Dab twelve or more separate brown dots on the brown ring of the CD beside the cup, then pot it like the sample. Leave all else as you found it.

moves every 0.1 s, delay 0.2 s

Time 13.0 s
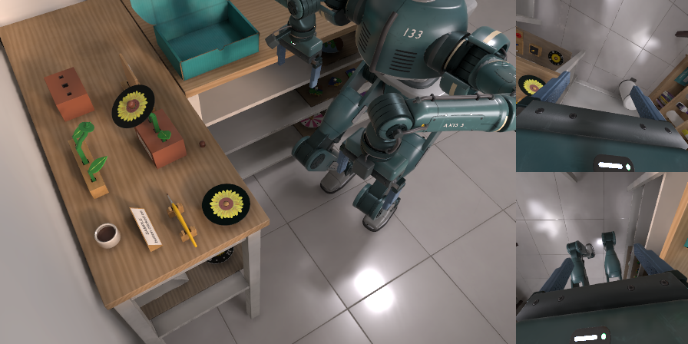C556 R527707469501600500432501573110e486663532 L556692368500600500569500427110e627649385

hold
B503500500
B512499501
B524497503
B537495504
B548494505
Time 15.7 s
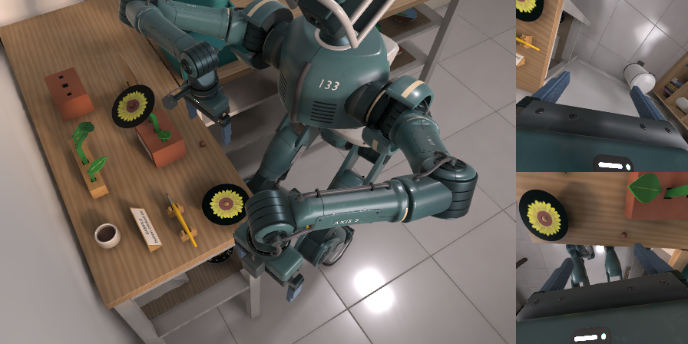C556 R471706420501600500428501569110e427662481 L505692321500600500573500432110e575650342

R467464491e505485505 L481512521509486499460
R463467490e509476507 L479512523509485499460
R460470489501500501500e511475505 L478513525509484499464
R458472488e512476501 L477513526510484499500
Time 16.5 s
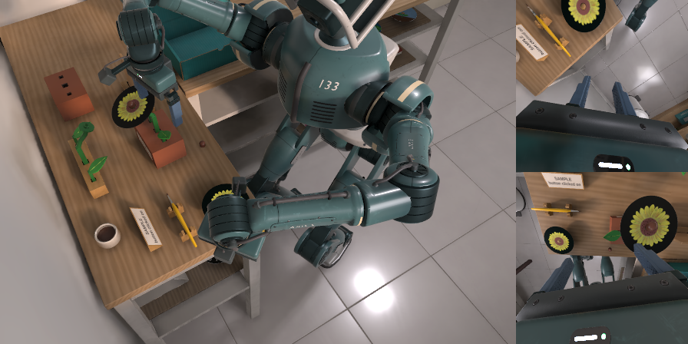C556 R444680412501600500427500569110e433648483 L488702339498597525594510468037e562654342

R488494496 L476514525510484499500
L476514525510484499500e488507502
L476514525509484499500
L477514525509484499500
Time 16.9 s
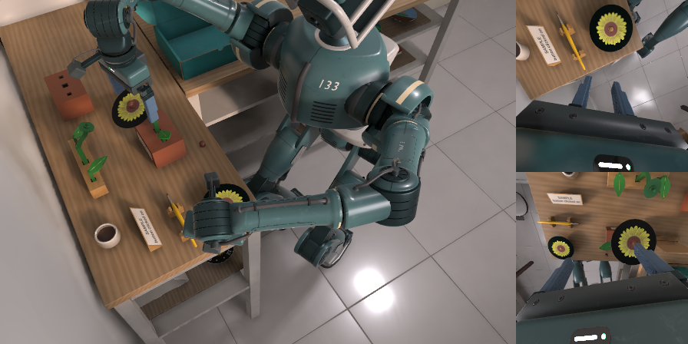C556 R435674410501600500427500569110e436643481 L479706348493593535599511489037e556658343

L476514525510484499500
L476514524510484500500e491518498
L476515524509484500500
L476516524509484499500e491520499
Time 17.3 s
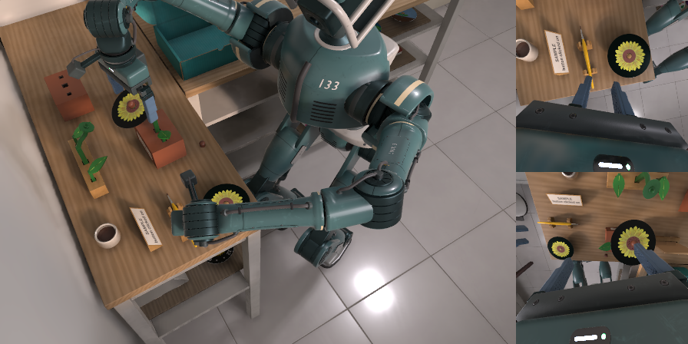C556 R435674410500600500427500569110e436643481 L468713360484587547598509517037e551662343

L476516523510484499500e491522499
L478517521509485499500
L483517516507489500500
L489515511504493500500
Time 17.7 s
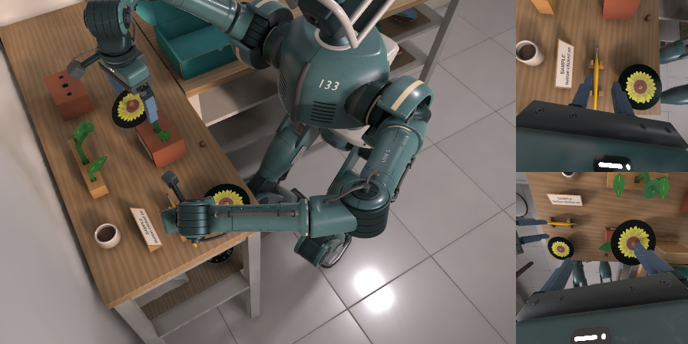C556 R435674410500600500427500569110e436643481 L457720370473580553592504540037e547670343

L495509505502496500500
hold
hold
hold
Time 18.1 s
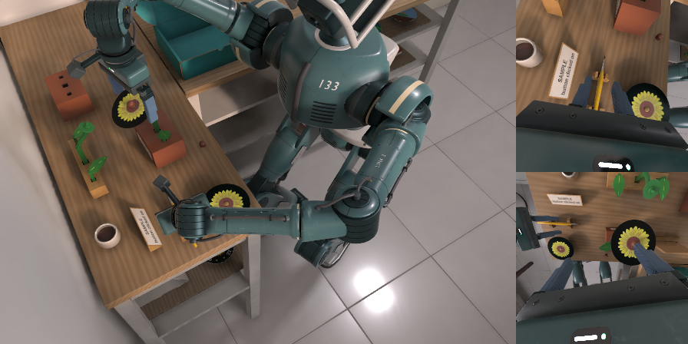C556 R435674410500600500427500569110e436643481 L452726375467577555586500551037e545674343

L500511499501500500488
L501521498501500501500
L501526498
L500521499
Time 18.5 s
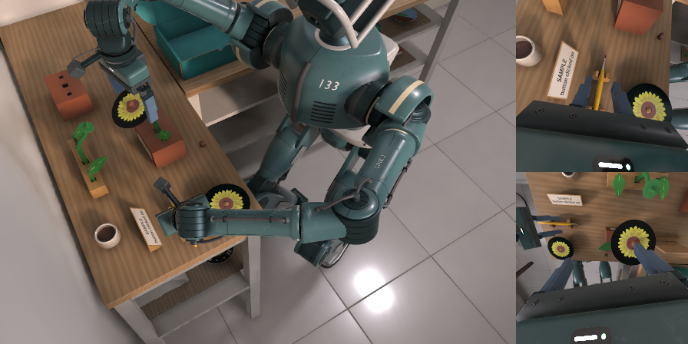C556 R435674410500600500427500569110e436643481 L452727375467576556586500551036e545675343

L500513500
L500505500
hold
L500500500500500500476
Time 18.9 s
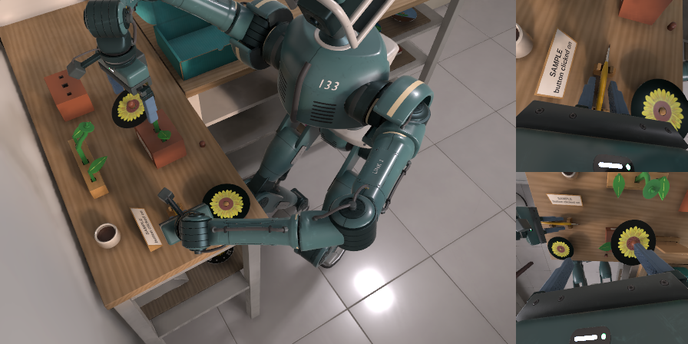C556 R435674410500600500427500569110e436643481 L452736374467576556586500551025e545681342

hold
hold
hold
hold
